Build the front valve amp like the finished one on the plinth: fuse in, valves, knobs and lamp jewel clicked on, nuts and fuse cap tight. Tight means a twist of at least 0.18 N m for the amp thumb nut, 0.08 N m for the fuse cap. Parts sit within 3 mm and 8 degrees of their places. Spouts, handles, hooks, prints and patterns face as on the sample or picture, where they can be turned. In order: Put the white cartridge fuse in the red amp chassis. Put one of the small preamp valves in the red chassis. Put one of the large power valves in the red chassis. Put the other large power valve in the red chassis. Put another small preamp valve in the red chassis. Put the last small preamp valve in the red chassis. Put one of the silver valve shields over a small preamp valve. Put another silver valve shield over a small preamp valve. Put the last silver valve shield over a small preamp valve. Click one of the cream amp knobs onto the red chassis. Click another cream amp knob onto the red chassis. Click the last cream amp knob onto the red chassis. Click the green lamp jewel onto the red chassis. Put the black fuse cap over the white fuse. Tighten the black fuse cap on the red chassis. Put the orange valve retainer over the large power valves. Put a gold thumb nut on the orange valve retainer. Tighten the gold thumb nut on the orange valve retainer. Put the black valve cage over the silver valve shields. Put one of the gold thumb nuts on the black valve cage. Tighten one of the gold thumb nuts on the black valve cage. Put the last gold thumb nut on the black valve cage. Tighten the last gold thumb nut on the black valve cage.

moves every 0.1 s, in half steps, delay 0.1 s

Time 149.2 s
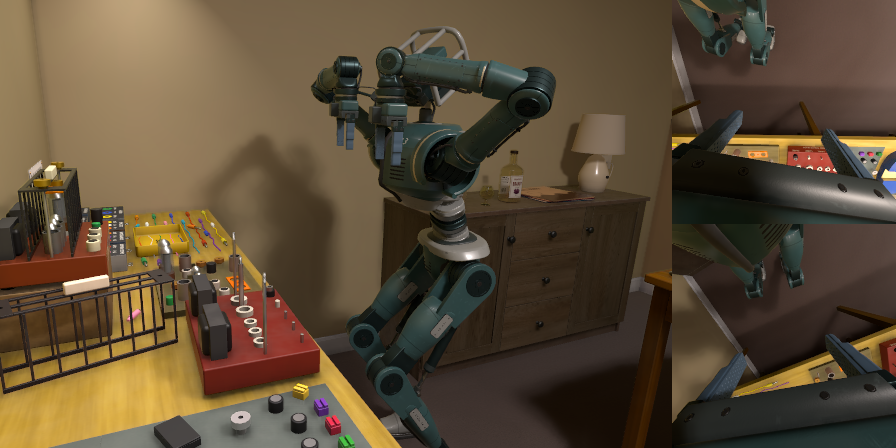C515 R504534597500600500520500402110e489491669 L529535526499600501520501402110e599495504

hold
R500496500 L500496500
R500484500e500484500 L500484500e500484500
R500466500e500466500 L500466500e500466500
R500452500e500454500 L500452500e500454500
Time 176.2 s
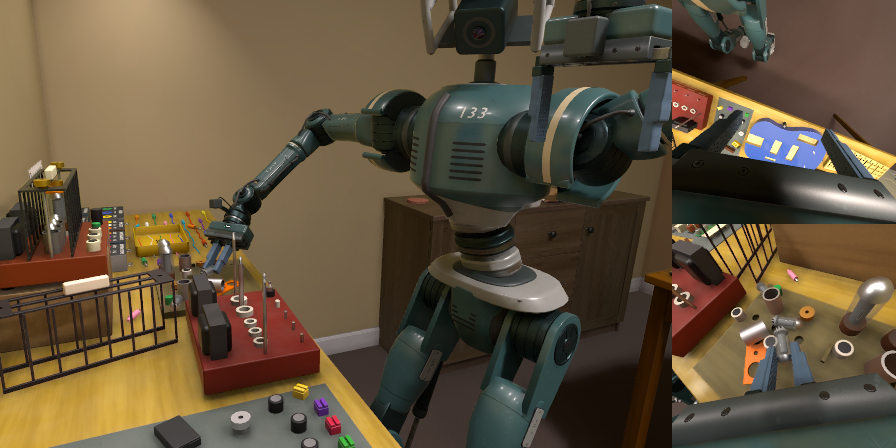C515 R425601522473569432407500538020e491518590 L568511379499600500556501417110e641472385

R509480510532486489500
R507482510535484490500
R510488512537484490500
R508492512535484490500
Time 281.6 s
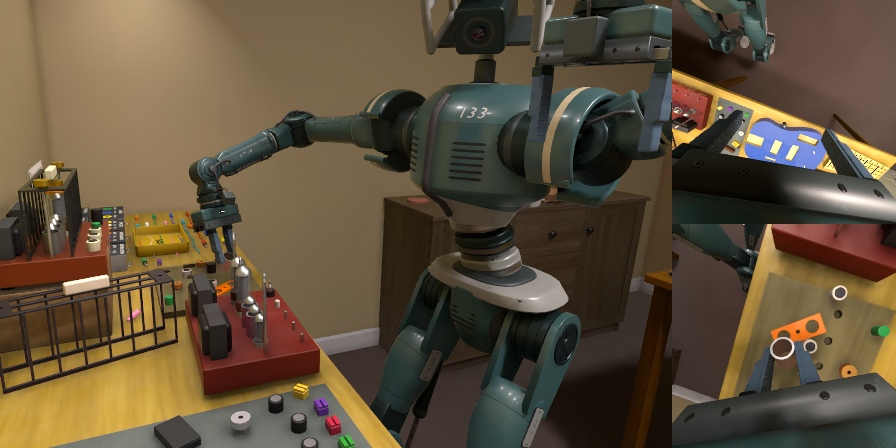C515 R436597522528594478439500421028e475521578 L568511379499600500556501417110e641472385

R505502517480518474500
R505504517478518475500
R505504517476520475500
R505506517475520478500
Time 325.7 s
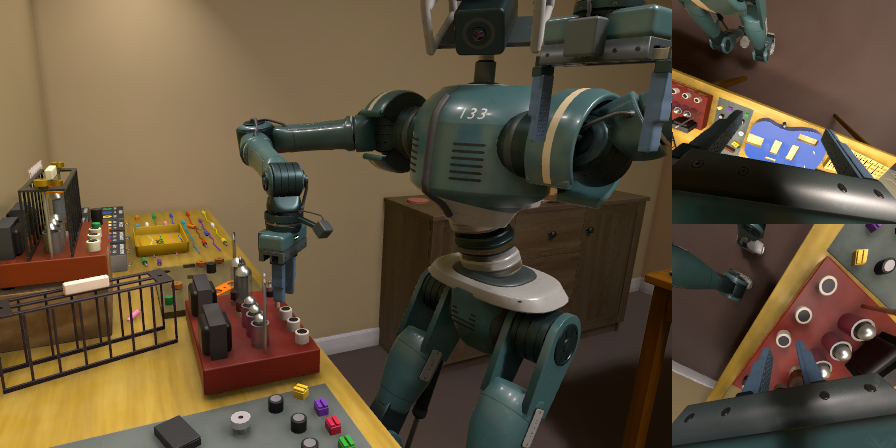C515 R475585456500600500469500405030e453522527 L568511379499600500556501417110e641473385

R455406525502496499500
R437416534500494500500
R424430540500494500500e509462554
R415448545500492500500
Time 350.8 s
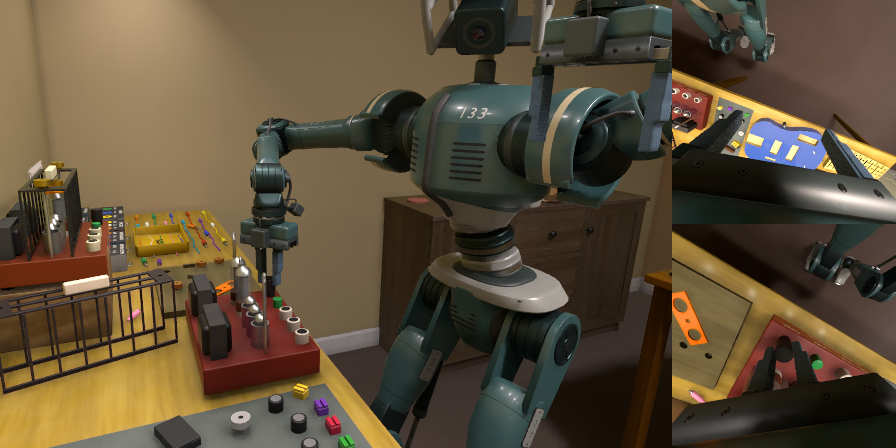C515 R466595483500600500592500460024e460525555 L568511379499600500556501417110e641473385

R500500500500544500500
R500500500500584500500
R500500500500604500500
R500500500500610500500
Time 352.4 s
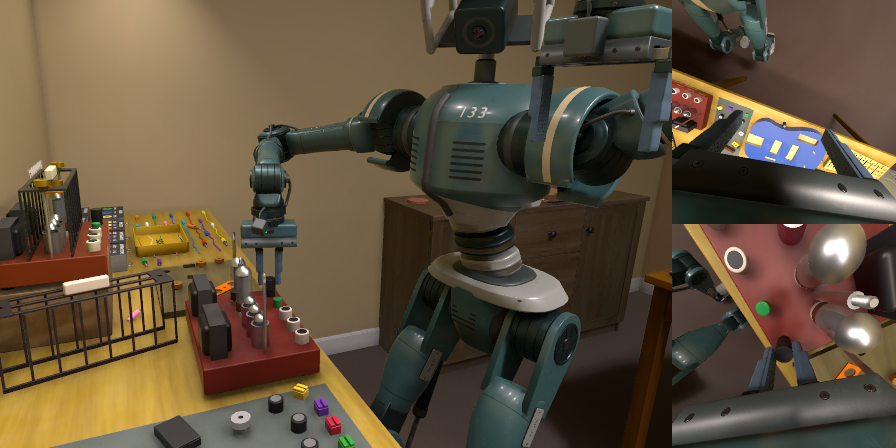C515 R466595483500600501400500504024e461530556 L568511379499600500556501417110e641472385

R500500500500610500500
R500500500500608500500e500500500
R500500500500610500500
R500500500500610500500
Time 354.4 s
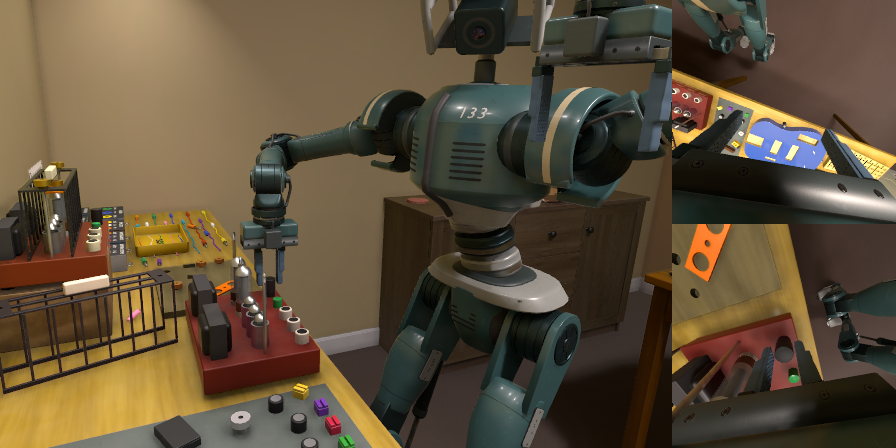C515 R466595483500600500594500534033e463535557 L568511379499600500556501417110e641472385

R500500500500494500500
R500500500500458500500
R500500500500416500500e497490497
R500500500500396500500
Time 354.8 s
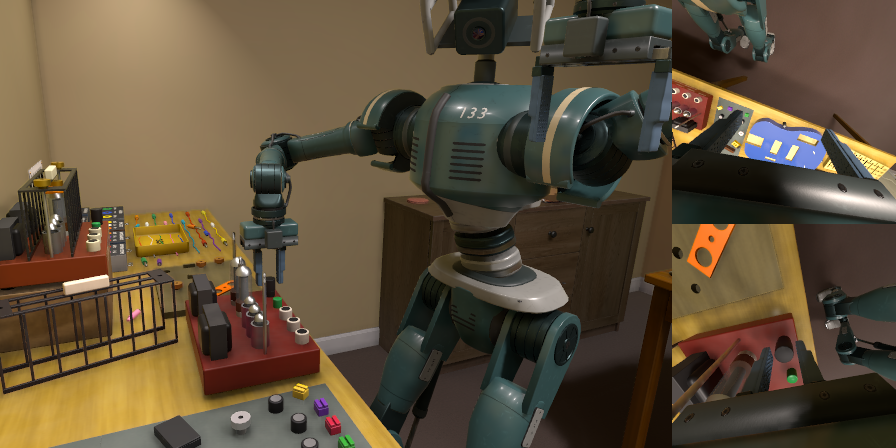C515 R466595483500600500585500553033e463534557 L568511379499600500556501417110e641472385

R500500500500392500500
R500500500500392500500
R500500500500390500500
R500500500500392500500e496486501
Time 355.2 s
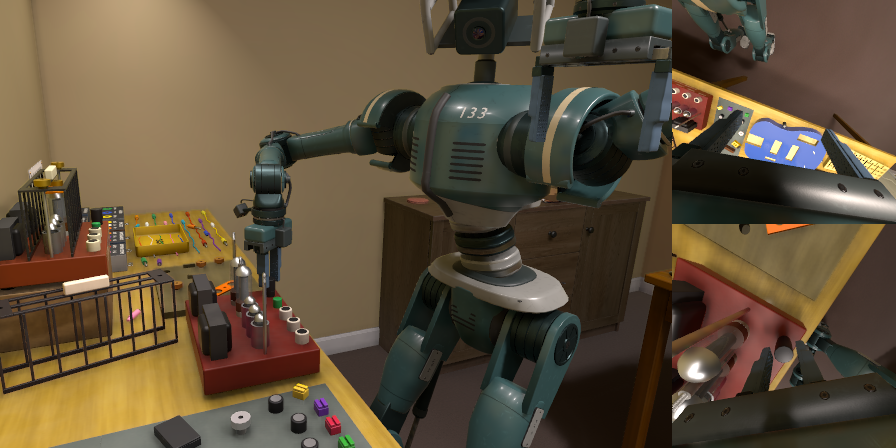C515 R466595483500600500524500597033e462533556 L568511379499600500556501417110e641472385

R500500500500390500500
R500498500500392500500
R500500500500392500500
R500500500500392500500
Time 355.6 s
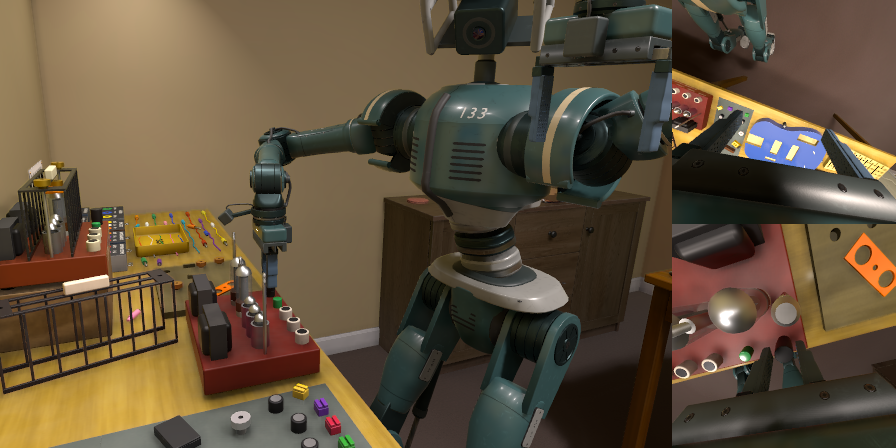C515 R466595483500600501448500586033e462531556 L568511379499600500556501417110e641473385

R500500500500390500500
R500500500500390500500
R500500500499392498500
R500500500499392498500e498490499
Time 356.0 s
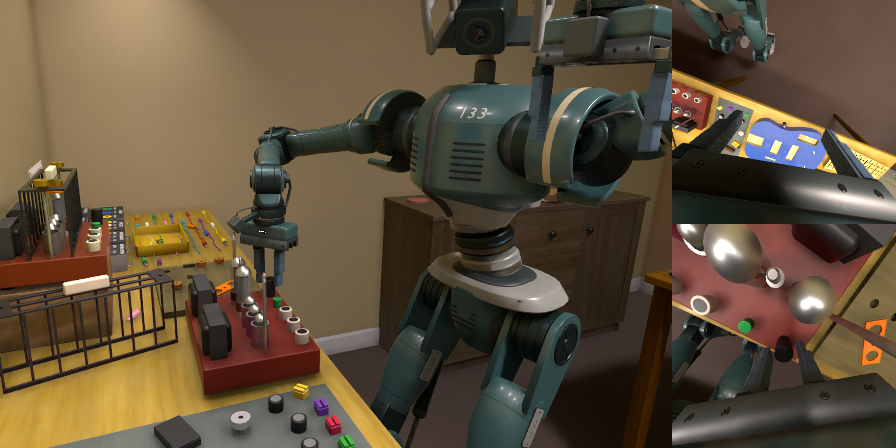C515 R466595483500600501403500524033e461531556 L568511379499600500556501417110e641473385

R500500500500390500500
R500500500498390501500
R500500500500392500500
R500500500500390500500
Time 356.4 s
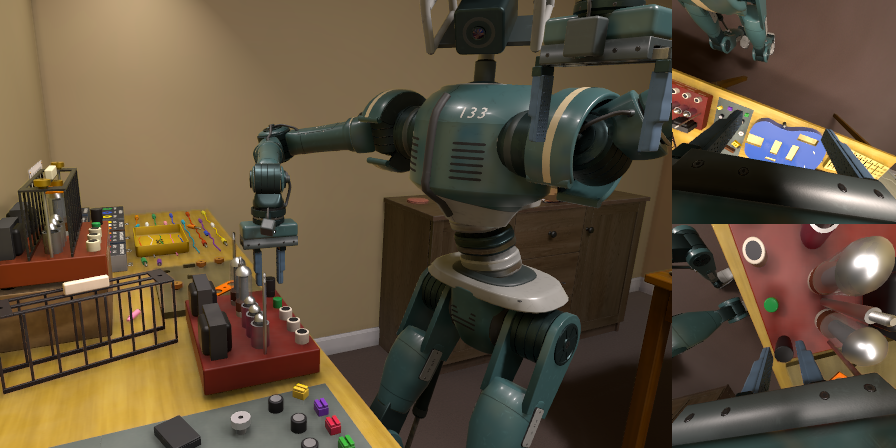C515 R466595483500600500414501448033e461529556 L568511379499600500556501417110e641472385

R500500500500390500500e498490499
R500500500500392500500
R500500500500392500500
R500500500500390500500
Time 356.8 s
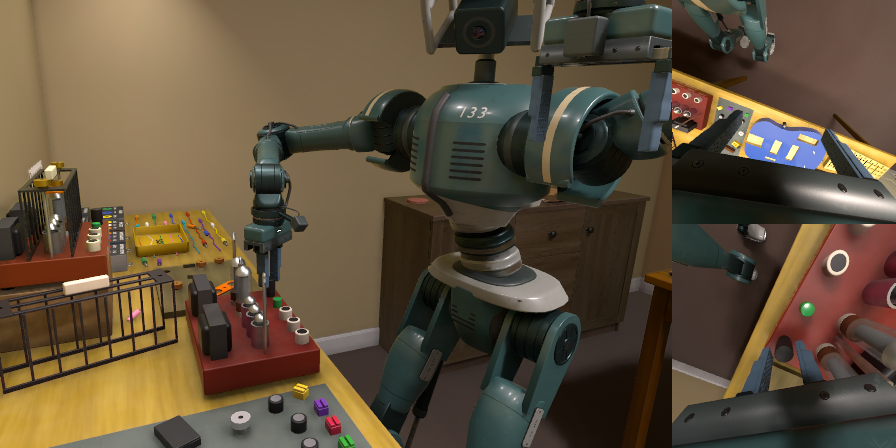C515 R466595483500600501476501403033e461528556 L568511379499600500556501417110e641472385

R500500500500390500500
R500500500500392500500
R500500500500392500500e498488499
R500500500500392500500
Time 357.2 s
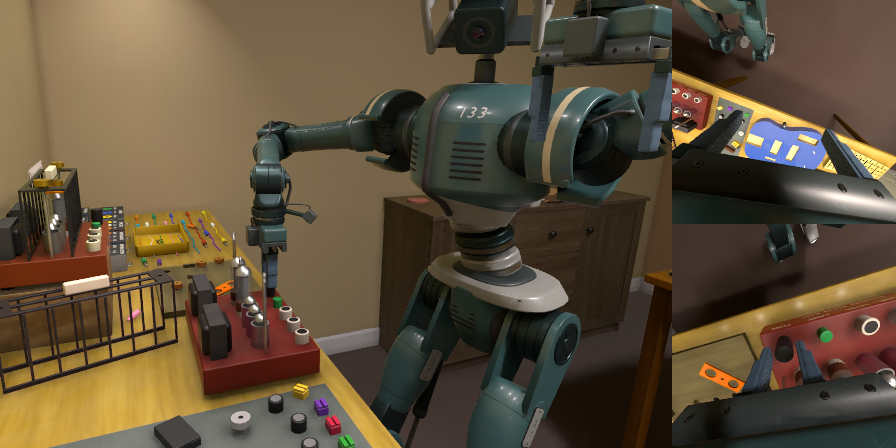C515 R466595483500600501552501415033e460527555 L568511379499600500556501417110e641472385

R500500500500398500500
R500500500500436500500
R500500500500474500500
hold
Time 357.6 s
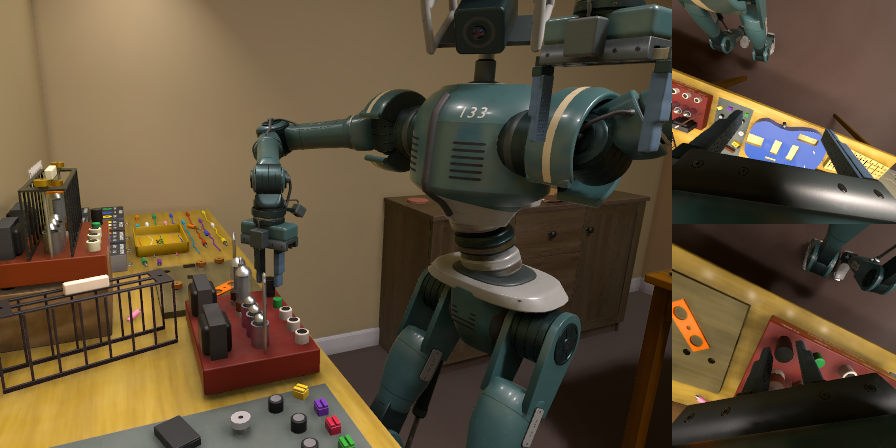C515 R466595483500600500590500457033e460526555 L568511379499600500556501417110e641472385

R500500500500500500467
hold
hold
hold
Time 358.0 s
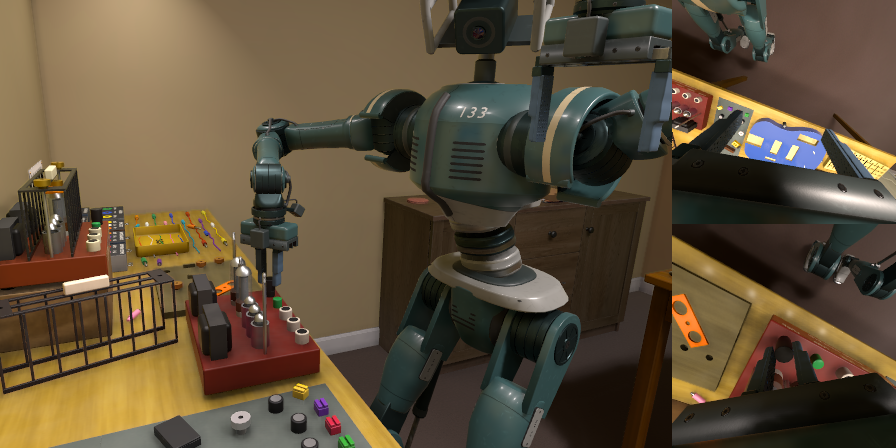C515 R466595483500600500591500458024e460526555 L568511379499600500556501417110e641472385

R500500500500508500500
R500500500500544500500
R500500500500584500500
R500500500500604500500
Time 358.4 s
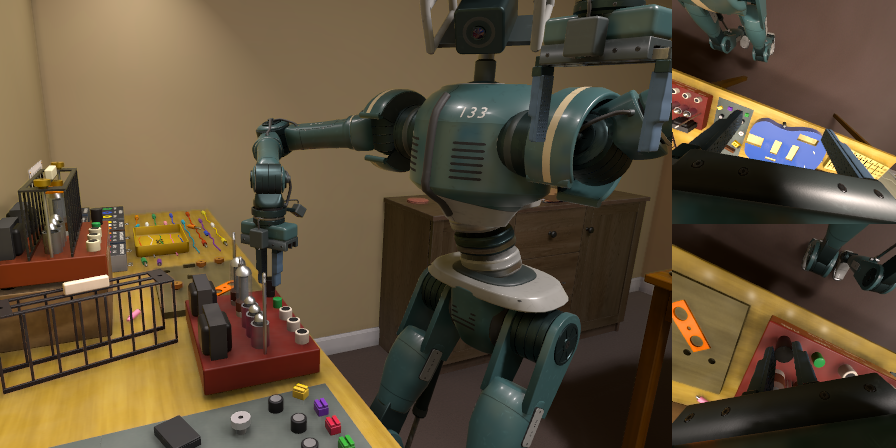C515 R466595483500600500580500440024e460526555 L568511379499600500556501417110e641472385

R500500500500608500500
R500500500500610500500e500502500
R500500500500608500500
R500500500500608500500
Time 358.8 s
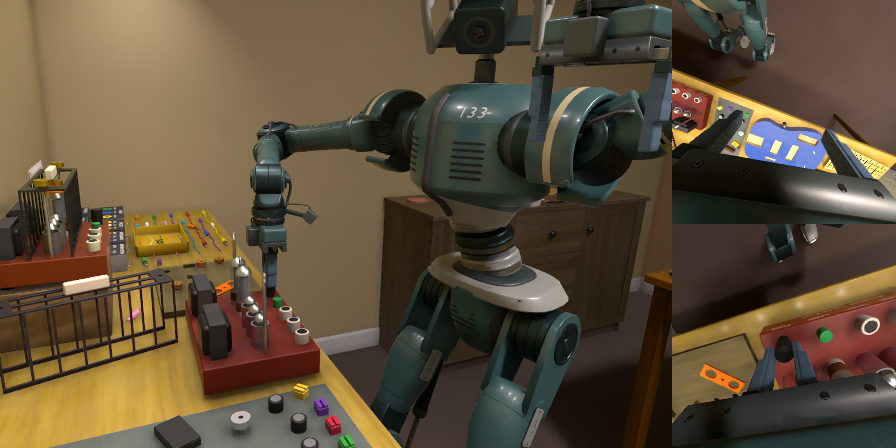C515 R466595483500600501514501401024e461527555 L568511379499600500556501417110e641473385

R500500500500608500500
R500500500500610500500
R500500500500610500500e501500502
R500500500500608500500
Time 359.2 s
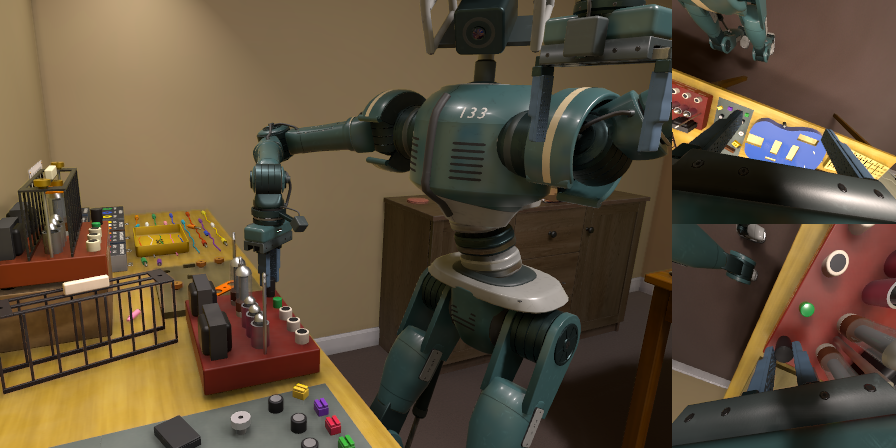C515 R466595483500600501440501420024e461529556 L568511379499600500556501417110e641472385

R500500500500608500500
R500500500500608500500
R500500500500610500500
R500500500500608500500
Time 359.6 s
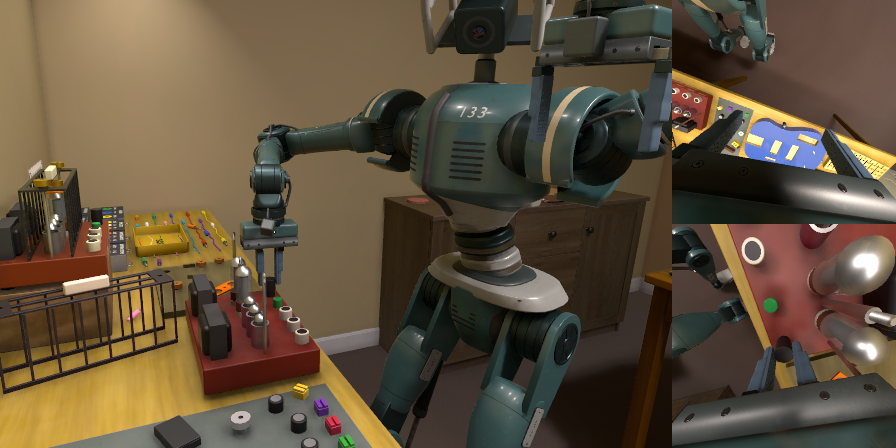C515 R466595483500600501401500485024e461530556 L568511379499600500556501417110e641472385

R500500500500608500500e501502502
R500500500500610500500
R500500500500610500500
R500500500500608500500
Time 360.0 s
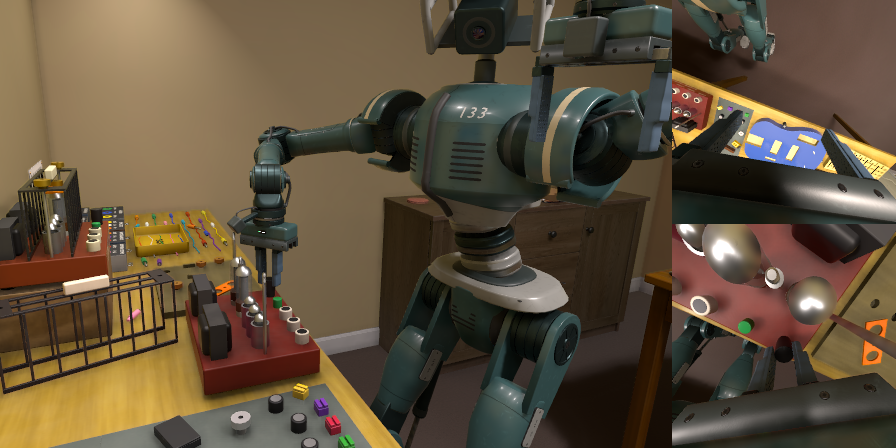C515 R466595483500600500420500560024e462531556 L568511379499600500556501417110e641472385

R500500500500608500500
R500500500500610500500e501500502
R500500500500610500500
R500500500500608500500
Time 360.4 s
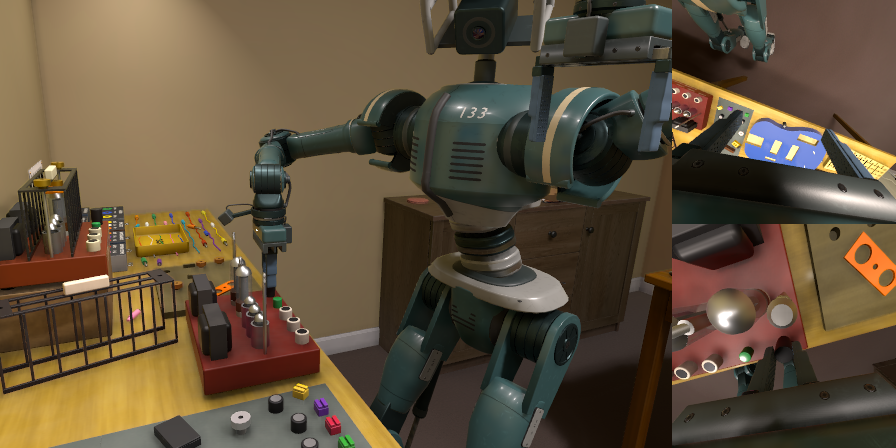C515 R466595483500600500486500599024e462532556 L568511379499600500556501417110e641472385

R500500500500608500500
R500500500500610500500
R500500500500608500500
R500500500500608500500e500502500
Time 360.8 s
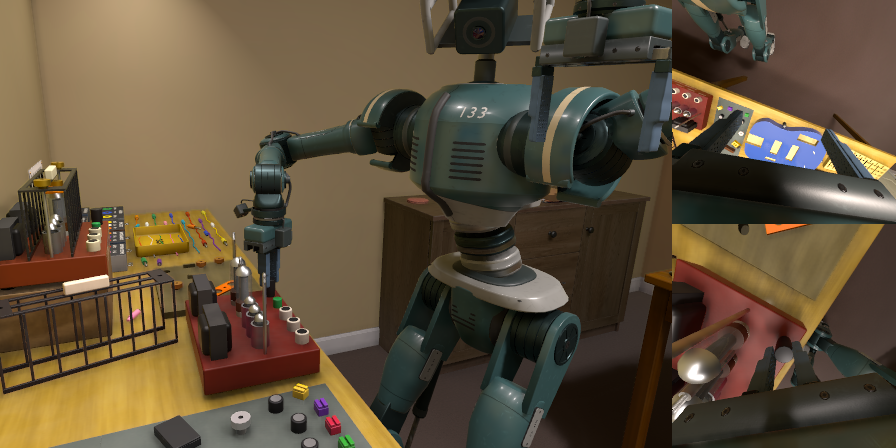C515 R466595483500600500559500580024e463534557 L568511379499600500556501417110e641472385

R500500500500602500500
R500500500500566500500
R500500500500526500500
hold
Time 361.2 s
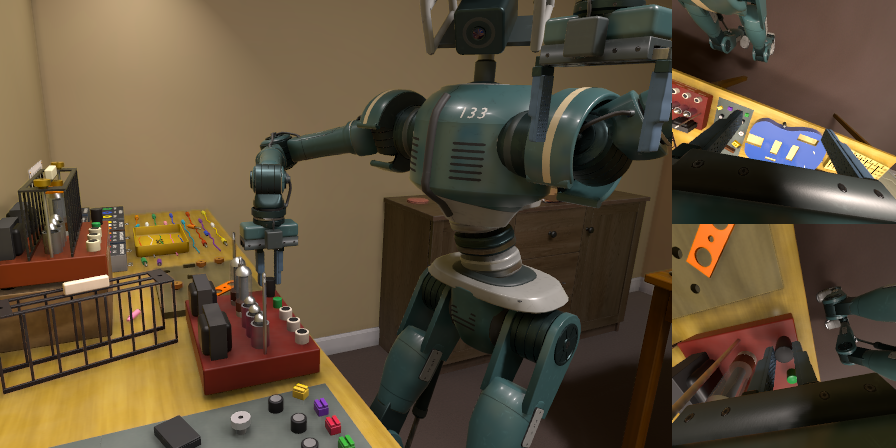C515 R466595483500600500594500534024e463535557 L568511379499600500556501417110e641473385

hold
R500500500500500500510
R500500500500500500509
hold
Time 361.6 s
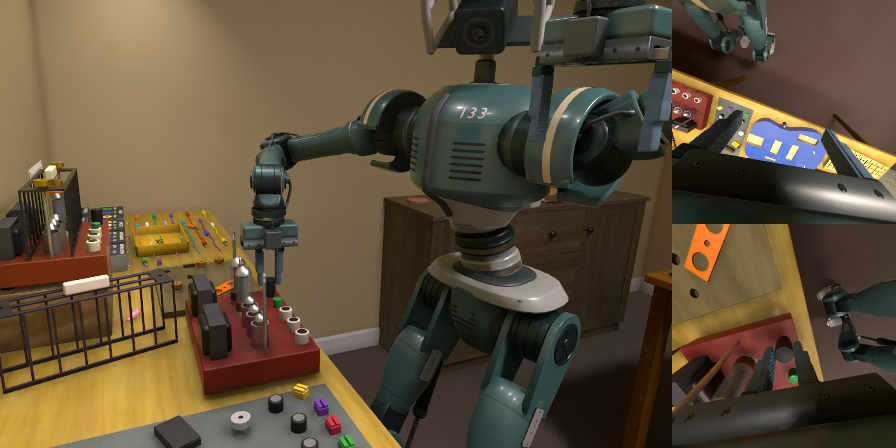C515 R466595483500600500594500534033e463535557 L568511379499600500556501417110e641472385

hold
R500500500500476500500
R500500500500434500500
R500500500500404500500
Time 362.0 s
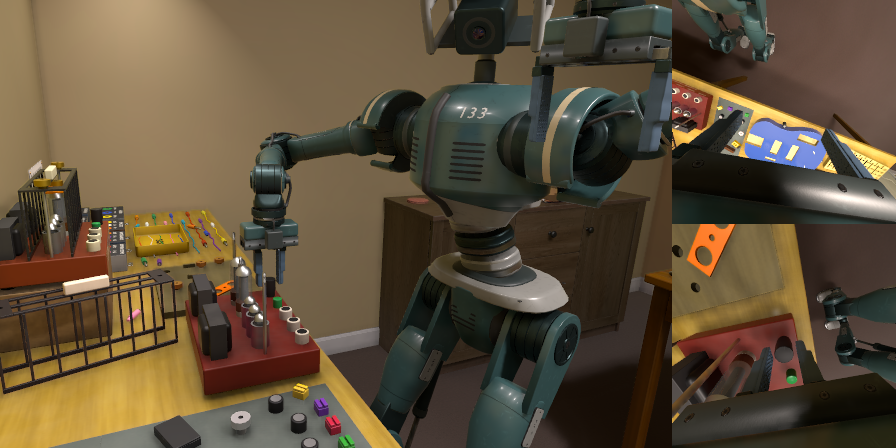C515 R466595483500600500585500553033e463535557 L568511379499600500556501417110e641472385

R500500500500394500500
R500500500500392500500
R500500500500392500500e497490497
R500500500500392500500
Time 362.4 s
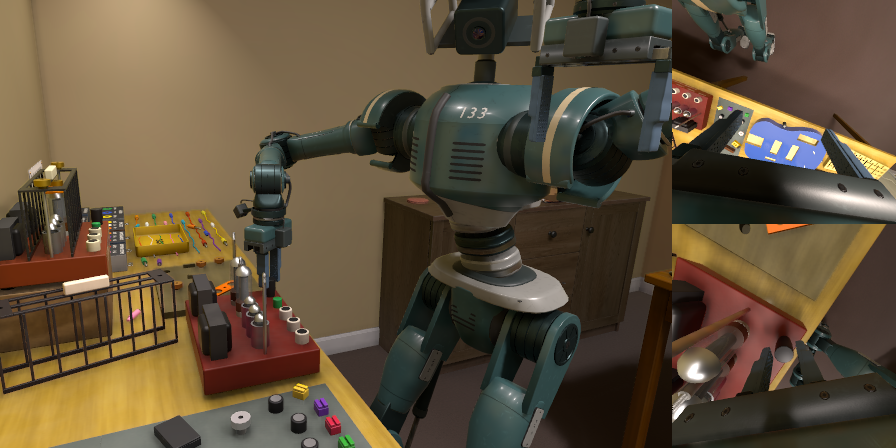C515 R466595483500600500524500597033e462533556 L568511379499600500556501417110e641472385

R500500500500390500500
R500500500500392500500
R500500500500390500500
R500500500500390500500e496486501
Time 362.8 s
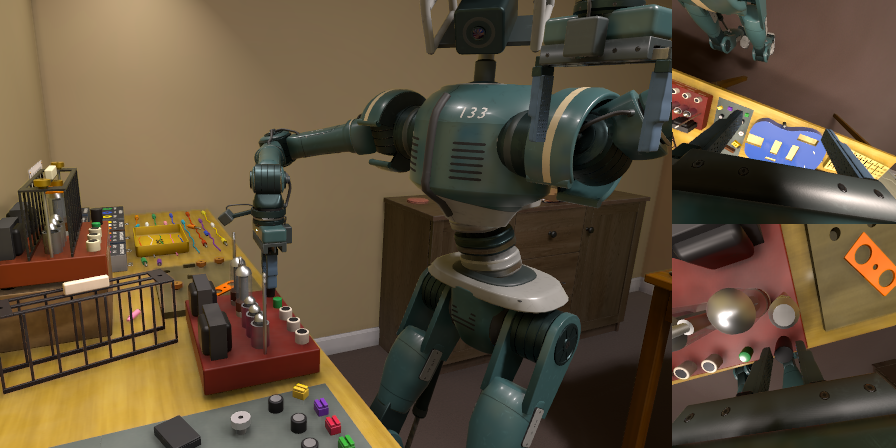C515 R466595483500600501448499585033e462532556 L568511379499600500556501417110e641472385

R500500500500392500500
R500498500500392500500
R500500500499390498500
R500500500499392498500
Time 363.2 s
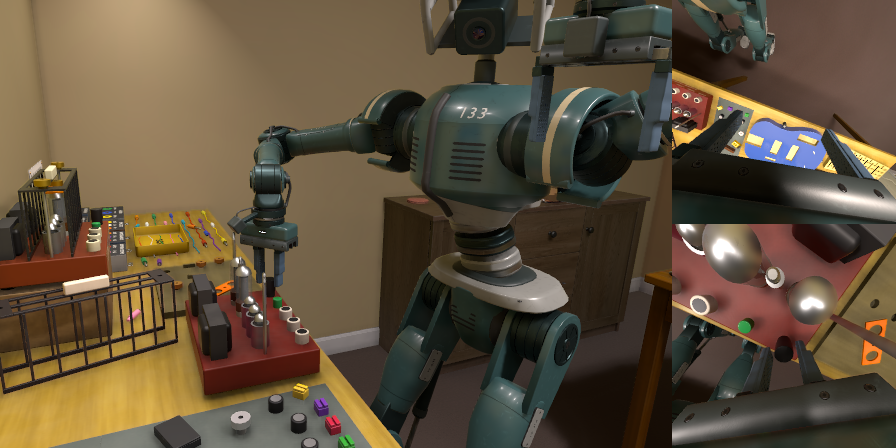C515 R466595483500600501403500523033e461530556 L568511379499600500556501417110e641473385

R500500500500392500500
R500500500498392501500
R500500500498392501500
R501500502500392500500e498488499
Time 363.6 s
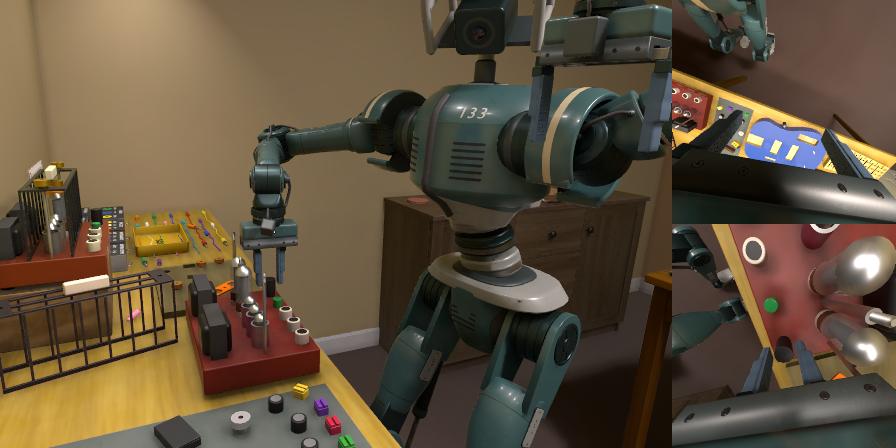C515 R466595483500600500414500448033e461530556 L568511379499600500556501417110e641473385

R500500500500390500500
R500500500500390500500
R500500500500390500500
R500500500500392500500
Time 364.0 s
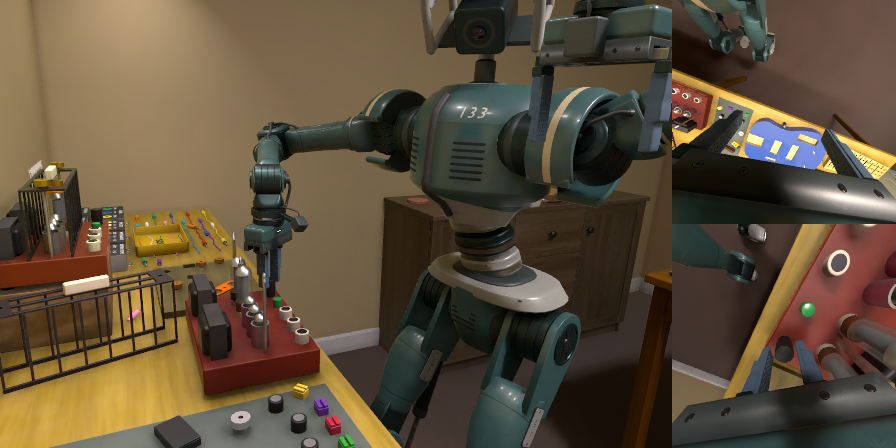C515 R466595483500600501476501403033e461528556 L568511379499600500556501417110e641472385

R500500500500392500500
R500500500500392500500e498490499
R500500500500392500500
R500500500500390500500
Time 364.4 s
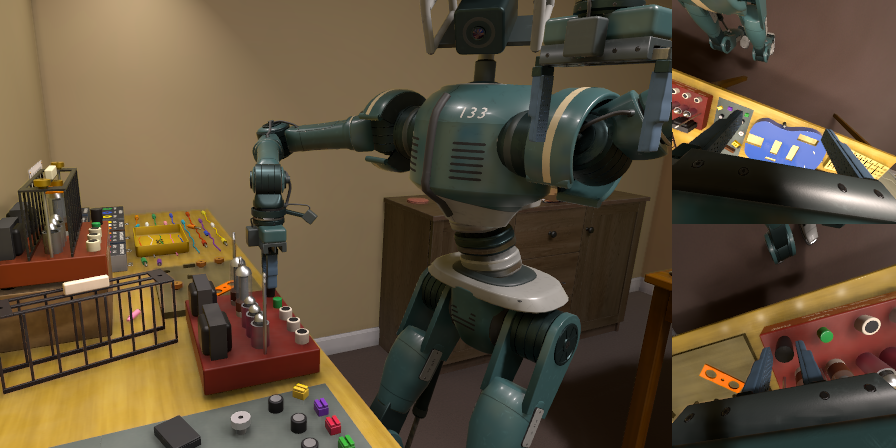C515 R466595483500600501552500415033e460526555 L568511379499600500556501417110e641473385

R500500500500392500500
R500500500500414500500
R500500500500456500500
R500500500500488500500
